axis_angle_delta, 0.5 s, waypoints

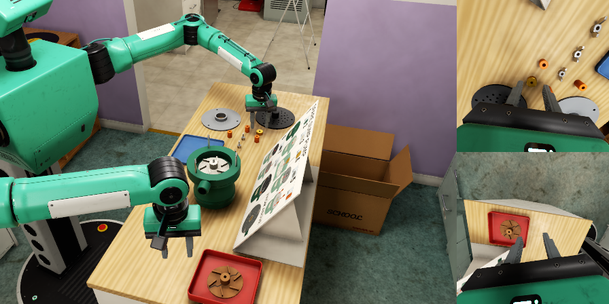R 687 -215 179, 1 0 -100, -86 -50 -1, 42. L 589 495 44, 0 0 -100, -87 -49 0, 42. Base. Camera 1014 -631 873, -34 70 -63, 90 45 1

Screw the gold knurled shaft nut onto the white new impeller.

right position: 0.0 0.0 0.0; rotation: 0.65 0.71 0.26 0.7
left position: 0.2 0.2 -3.0
base: 0.0 0.1 0.0
